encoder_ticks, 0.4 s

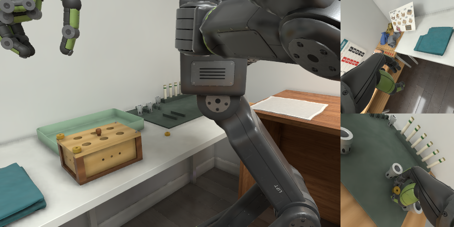R joints 116 131 -128 55 126 -52 -79, 47 -733 783, 0 0 -100, 98 -20 0, 17, tips 15 29 124, 23 59 125, 7 63 125, -10 40 61, -21 40 55. L joints 94 124 -48 128 100 -93 26, 204 481 1181, 0 0 -100, -94 -35 -1, 34, tips 15 -23 124, 23 -71 126, 6 -71 125, -10 -40 66, -22 -39 60. Torso joints 436. Base. Camera -26 768 1192, 22 -92 -31, -97 -22 -3
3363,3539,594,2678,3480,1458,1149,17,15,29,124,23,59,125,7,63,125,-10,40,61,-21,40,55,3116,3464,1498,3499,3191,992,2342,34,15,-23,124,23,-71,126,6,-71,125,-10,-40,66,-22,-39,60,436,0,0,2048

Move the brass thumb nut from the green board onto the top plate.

3289,3546,658,2743,3478,1447,1188,2,16,42,121,23,54,123,6,55,123,-10,41,58,-21,41,53,3116,3464,1498,3499,3191,992,2342,34,16,-23,124,24,-72,126,6,-71,125,-10,-40,66,-21,-39,60,436,0,0,2048
